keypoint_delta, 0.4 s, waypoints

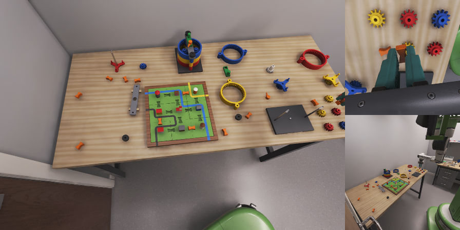R 645 555 321, 1 100 1, 29 0 -96, 15. Base. Head -30 65. Camera 647, 0 91 42, 100 0 0

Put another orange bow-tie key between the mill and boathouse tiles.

R346499539489499488506499510 B500500500 E500499
